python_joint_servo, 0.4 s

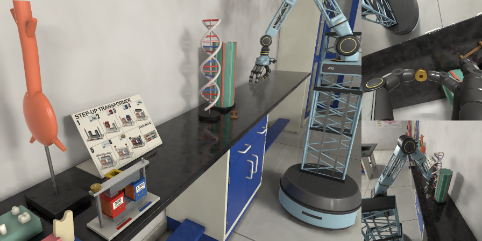R joints 79 28 6 125 -7 27 -46, 206 -501 232, 0 -1 -100, 93 -36 0, 25, tips 0 -27 158, 30 99 175, 0 22 160, -30 95 176. Torso joints 739. Base. Camera 2144 77 594, -77 -54 -34, -56 82 -2
arm.servo_j([1.372, 0.488, 0.103, 2.184, -0.125, 0.466, -0.802])
arm.gripper.move(0.025)
arm.move_thumb(0.000, -0.027, 0.158)
arm.move_index(0.030, 0.099, 0.175)
arm.move_middle(0.000, 0.022, 0.160)
arm.move_ring(-0.030, 0.095, 0.176)
torso.move(0.739)
base.move(0.000, 0.000, 0.000)

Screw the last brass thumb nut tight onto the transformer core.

arm.servo_j([1.300, 0.440, 0.112, 2.225, -0.111, 0.482, -0.734])
arm.gripper.move(0.010)
arm.move_thumb(0.000, -0.022, 0.156)
arm.move_middle(0.000, 0.014, 0.156)
